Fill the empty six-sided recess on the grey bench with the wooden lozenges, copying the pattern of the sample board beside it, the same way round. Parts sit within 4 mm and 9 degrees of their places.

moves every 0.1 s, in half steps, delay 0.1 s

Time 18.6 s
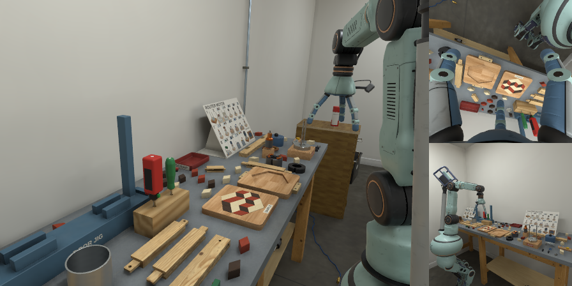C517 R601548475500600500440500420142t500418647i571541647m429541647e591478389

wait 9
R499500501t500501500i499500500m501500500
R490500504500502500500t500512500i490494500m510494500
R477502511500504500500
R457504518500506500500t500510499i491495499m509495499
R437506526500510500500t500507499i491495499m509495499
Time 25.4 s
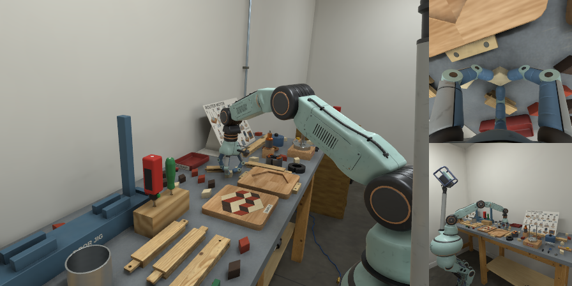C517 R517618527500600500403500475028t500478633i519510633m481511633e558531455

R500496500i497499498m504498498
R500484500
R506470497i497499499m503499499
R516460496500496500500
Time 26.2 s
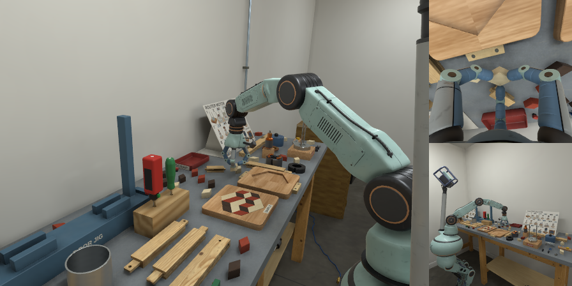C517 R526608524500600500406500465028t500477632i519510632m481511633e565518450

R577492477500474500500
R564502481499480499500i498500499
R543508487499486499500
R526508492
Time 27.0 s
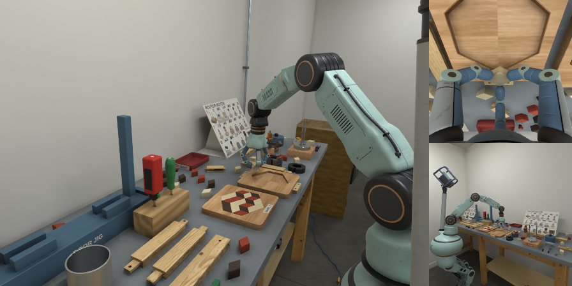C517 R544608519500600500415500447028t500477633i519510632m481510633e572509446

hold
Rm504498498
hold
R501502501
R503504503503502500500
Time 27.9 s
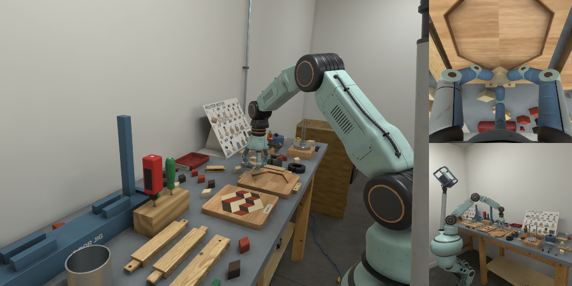C517 R544611520500600501414501448028t500478632i518510632m481511633e572510446

R500512500
R500512500
R500512500
R500512500
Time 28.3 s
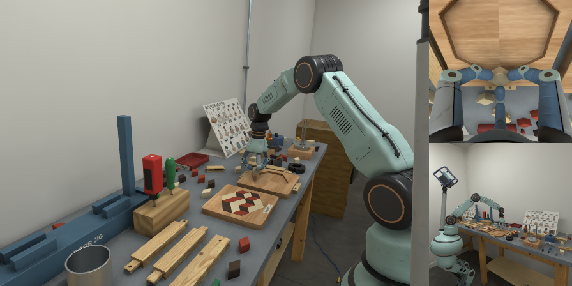C517 R544613520500600501414501448028t500478632i518510632m481511633e571511447

R500512500
R500512500
R500508500501500501500
hold
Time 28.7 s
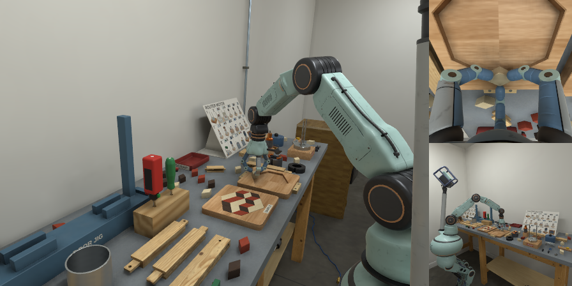C517 R544616520500600501414500448028t500478632i518510632m481511633e571511448

R500500500
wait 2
Rt500501499i499500499m502499499
R500502500t500500499i499500500m501500500
Rt500498500i502501500m498501500
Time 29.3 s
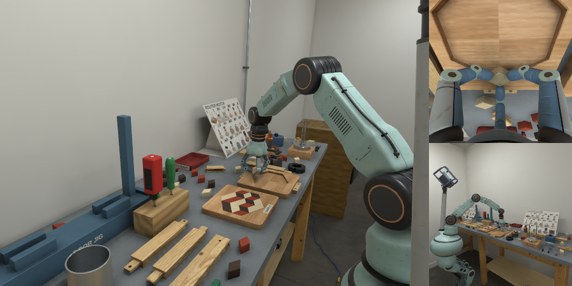C517 R544616520500600501414500448028t500478632i518510632m481511633e571511448

R500500500t500495500i504502500m496502500
R500494500t500492501i508505500m492504500
R499488499m494504500
R492482494500506500500t500497500
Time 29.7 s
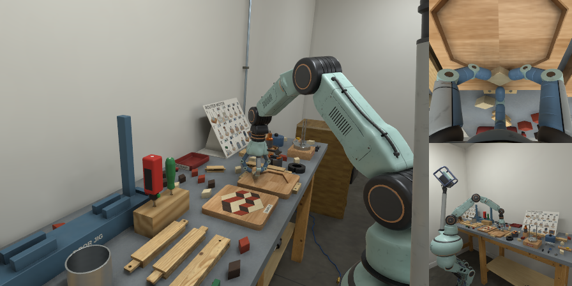C517 R544615520500600501414500448040t500471633i524513632m475513633e571511447

R482478487500512500500m499501500
R468480475500522500500
R452484463500534500500
R438488454500544500500
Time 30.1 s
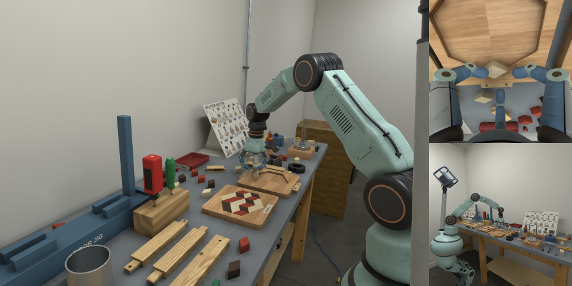C517 R539611516500600502409500460045t500470632i527515633m473515633e569508443

R430494445500550500500
R427498443500554500500
R424498442499554501500
R427500443499552501500
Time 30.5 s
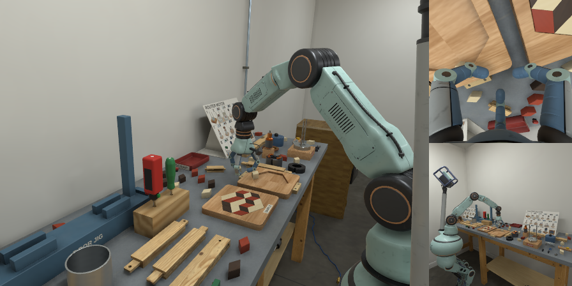C517 R524609504500600502400500497045t500470632i527515633m473515633e563506437

R425500441499554501500
R425500441499556501500
R425500444499554501500
R434506450499546501500
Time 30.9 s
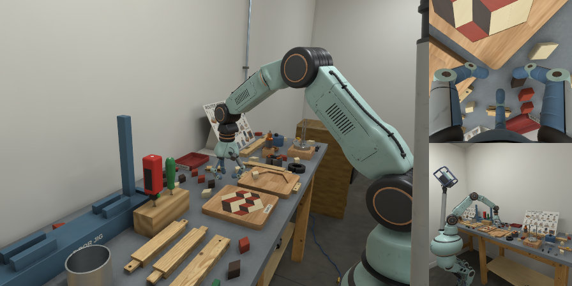C517 R506609489500600501409500541045t500470632i527515633m473515633e556506432

R445510456500540500500
R457514466500532500500
R468518475499524501500
R479520484499514501500
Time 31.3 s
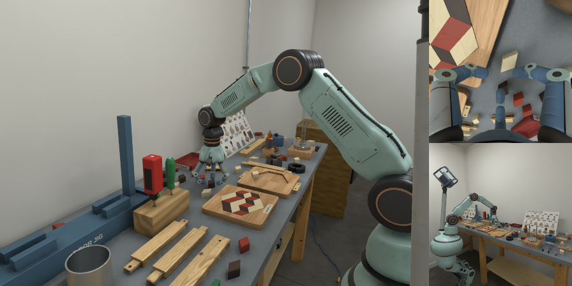C517 R496612482501600500422500562045t500470632i527515633m473515633e551509430

R488522490499508501500
R493516496
R497510500
R500504500
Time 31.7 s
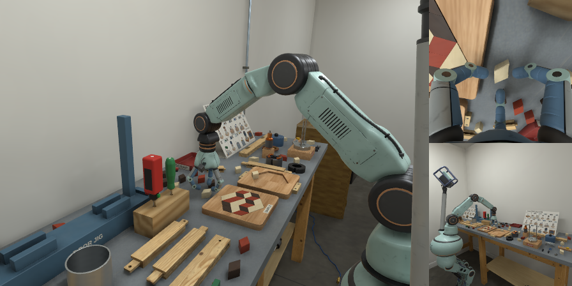C517 R494616480500600500424500565045t500470632i527515633m473515633e550511430

hold
hold
R497512503t500503500i496498500m505498500
R494520503501502499500
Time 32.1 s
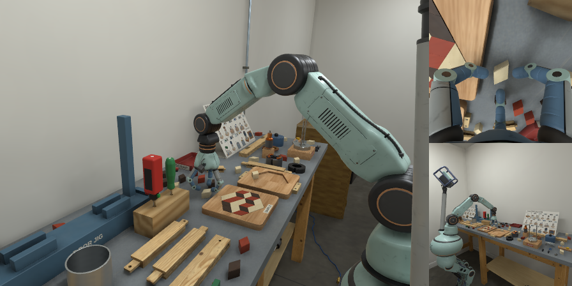C517 R494617480500600500424500565044t500470632i526515633m474515633e549511431

R494516503t500506500i496498500m505497500
Rt500505500i496497500m504497500
R500500500t500504500i496497500m504497500
Rt500503500i496497500m505497500
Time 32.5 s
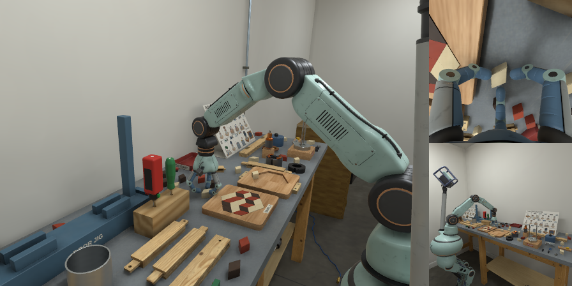C517 R493619481501600500425500566032t500476632i521512633m480512633e548512431

Rt500503500i496498500m505497500
Rt500500501i495498500m502499500
Rt500500499i497499498m503498497
Rt500501498i497498497m504498496
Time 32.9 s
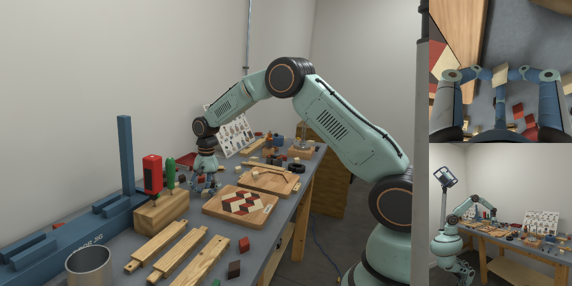C517 R493619481501600500425500566027t500477633i518511633m482510633e548512431

Ri499498498m502498498
R500498500i500499499
R500488500
R501476501i500498499
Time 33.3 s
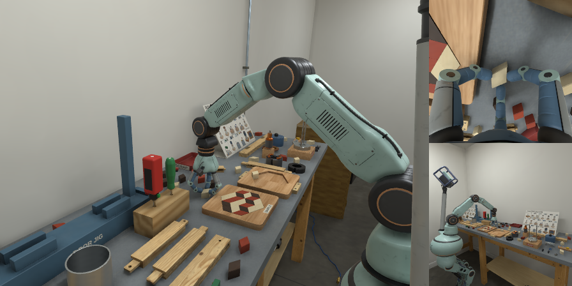C517 R493619481501600500425500566027t500476632i517511632m483510632e549512431

R507464504
R515456510500498500500
R526458522500496500500
R541466532499494501500
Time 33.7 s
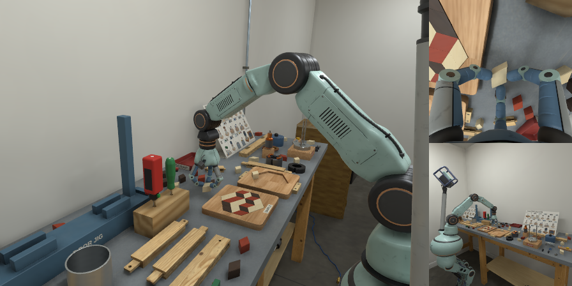C517 R495610482500600501424500565027t500476632i518510632m483510632e552508430

R555474544499494501500
R569484553500492500500
R575492556500492500500
R575498556499492499500i500498500m500497499
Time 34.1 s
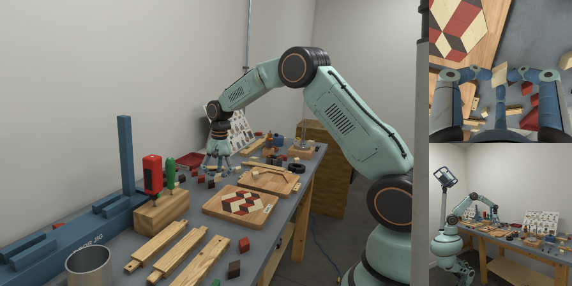C517 R508606492499600500420499561027t500476632i518510632m483510632e559505433

R575500556500492497500
R573502557501490499500
R575500556500490500500
R575500556500492500500
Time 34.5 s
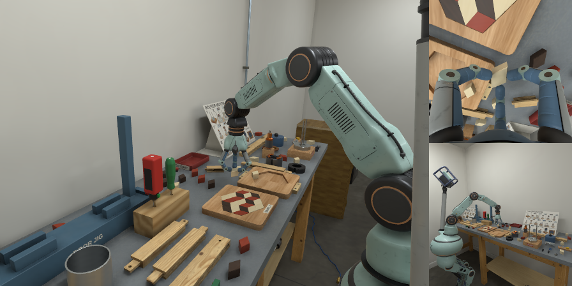C517 R526606506500600500416500554027t500476632i518510632m482510632e565506439

R576500558500492500500
R572500556501492499500
R564502550501492499500
R555504541500494500500
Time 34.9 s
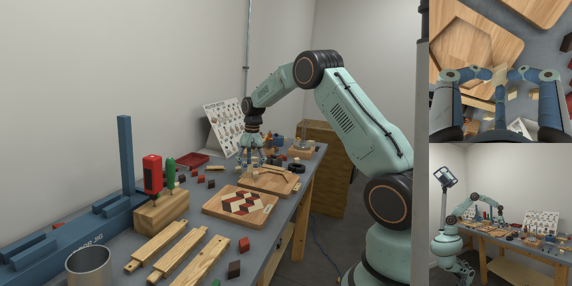C517 R540605517500600500413500550027t500476632i518510632m482510632e571508445

R543508531500496500500
R533510527501496499500
R521512516
R512510510
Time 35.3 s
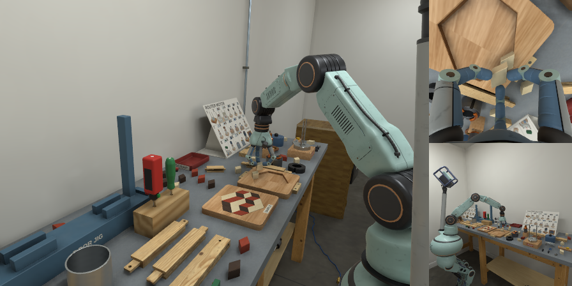C517 R549607524500600500411500547027t500476632i518510632m482510632e574511449

R505508506
hold
R500502500
hold
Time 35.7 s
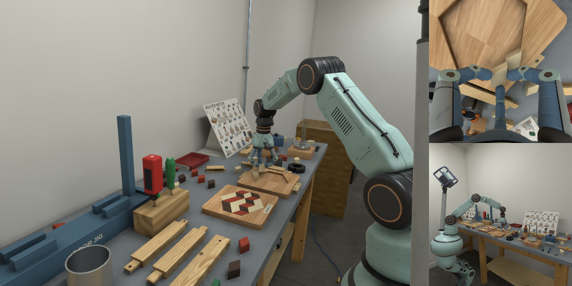C517 R550609525500600500411500546027t500476632i518510632m482510632e574511449

hold
R500502500499498501500
R501504499496494501500
R501506499496494501500
R500510500
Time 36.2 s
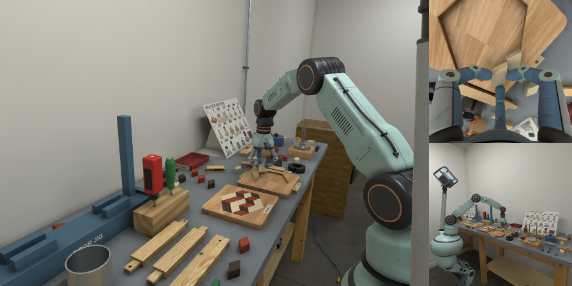C517 R550609525499600498410500544027t500476632i518510632m482510632e574512450

R500512500499500501500
R500512500
R500510500
R500510500
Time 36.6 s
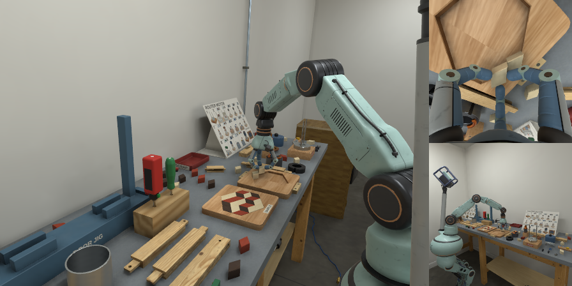C517 R550612525499600497410500544027t500476632i518510632m482510632e574513451

R500512500
R500512500
R500510500
R499506499
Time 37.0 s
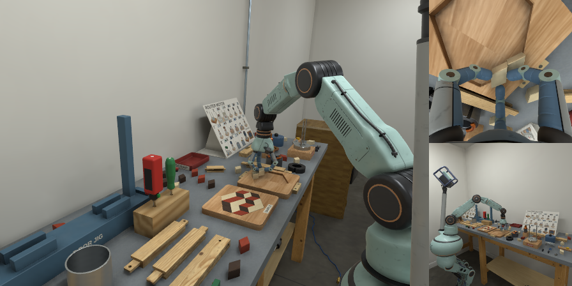C517 R550614525499600497410500544027t500476632i518510632m482509632e574514452

hold
hold
R501502501
Rt500501500i500499500m501499500
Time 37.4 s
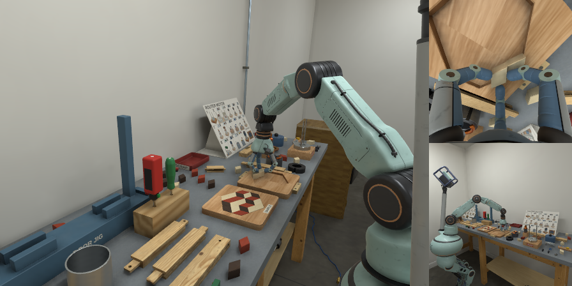C517 R550615525499600497410500544027t500476632i518510632m482509632e574515452

Rt500499500i501500500m499500500
Rt500497500i502501500m498501500
R500496500t500495500i504503500m496503500
R497488500t500494500i507505500m492505500
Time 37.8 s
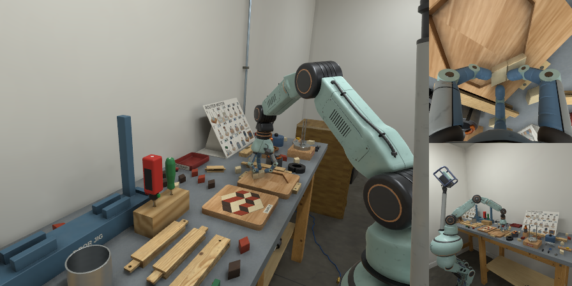C517 R550615525499600497410500544032t500473632i520511632m481510632e574514452

R489482500t500496500
R477482496m495503500
R459484492
R440486488501502499500
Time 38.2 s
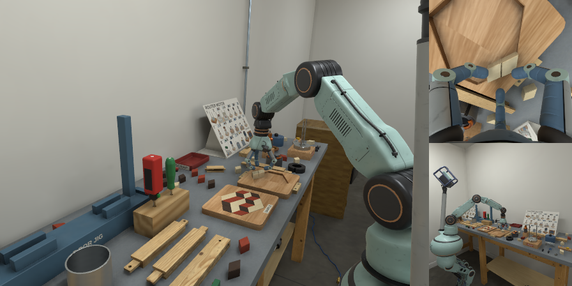C517 R545611524499600497410500544045t500469632i526515632m474515633e572514451

R421492486t500501500
R411496485500502500500
R407498483500502500500
R407500483503502500500
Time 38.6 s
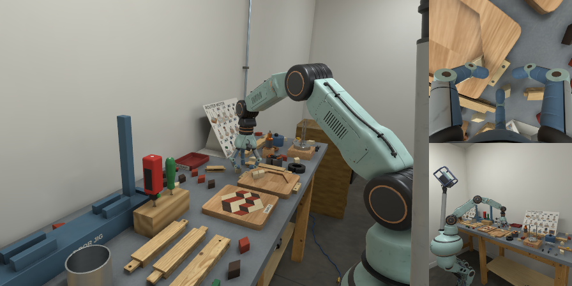C517 R527610520500600498411501545044t500470632i526515632m473515633e564517449

R407502483503502500500
R409500484
R406500484501502501500
R407502486501504501500
